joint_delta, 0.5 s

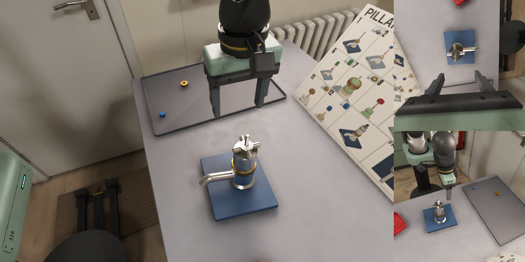R joints 5 40 6 66 -4 74 -83, 670 -15 234, 0 0 -100, -99 10 0, 73. Torso joints 482. Base. Camera 527 -292 530, 13 63 -76, 95 -31 -9

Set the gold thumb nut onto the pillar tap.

R406517516528486460583467 B500500500
